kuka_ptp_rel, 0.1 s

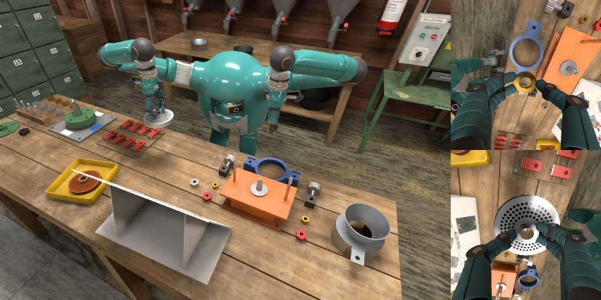R joints 134 82 -71 111 120 -106 -115, 423 -222 241, -1 -1 -100, -100 0 1, 29, tips 0 -22 145, 12 24 146, -12 23 147. L joints 140 82 -79 110 -59 103 62, 429 219 244, 0 0 -100, 100 0 0, 30, tips 0 25 145, 12 -23 147, -12 -22 146. Torso joints 372. Base. Camera 1134 205 726, -74 -16 -66, -21 98 -1

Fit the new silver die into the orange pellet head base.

R: PTP_REL {A1 0.00, A2 0.09, A3 0.02, A4 0.07, A5 0.03, A6 0.01, A7 -0.01}
R: GRIP(13.8)
L: PTP_REL {A1 0.05, A2 -0.03, A3 0.02, A4 0.05, A5 0.03, A6 0.01, A7 0.09}
L: GRIP(15.5)
SET_base({forward 2.7, left 12.4, turn_left -0.55})
